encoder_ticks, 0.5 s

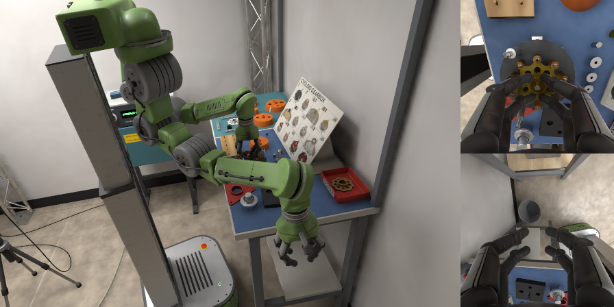R joints 64 -19 81 45 138 130 -96, 286 -576 131, 10 -2 -99, -97 24 -10, 25, tips 18 -20 146, 18 21 147, -18 21 147, -18 -20 147. L joints -38 -16 59 64 128 137 -30, 392 -51 82, 0 0 -100, 96 -28 0, 9, tips 19 11 145, 18 -14 146, -18 -9 145, -18 10 145. Torso joints 770. Base. Camera 9 -951 759, 27 79 -56, 92 -38 -11
2779,1832,2966,2560,3618,3525,956,25,18,-20,146,18,21,147,-18,21,147,-18,-20,147,1612,1867,2723,2775,3507,3608,1711,9,19,11,145,18,-14,146,-18,-9,145,-18,10,145,770,0,0,2048

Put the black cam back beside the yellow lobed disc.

2780,1834,2965,2559,3619,3524,956,25,18,-20,146,18,21,147,-18,21,147,-18,-20,147,1611,1868,2722,2775,3506,3607,1711,26,19,21,147,18,-21,146,-18,-21,147,-18,21,147,770,0,0,2048
